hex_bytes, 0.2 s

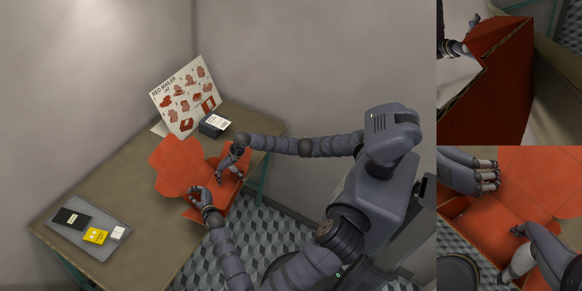R 82 1157 873, 33 90 -30, -91 38 16, 96, tips 14 -13 122, 21 104 125, 3 103 126, -11 106 121, -28 105 102. L -89 1140 773, -81 39 44, -47 1 -88, 0, tips 14 -46 123, 23 -56 126, 6 -58 127, -13 -50 122, -28 -52 109. Base. Camera 2019, 2 73 69, 100 -2 0

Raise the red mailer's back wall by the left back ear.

7E982B7E67EE7F07E20008008008008008008007FF81480280080080080080080084A80B801800802811FFF800800800800800800800800800800800800800800800800800800
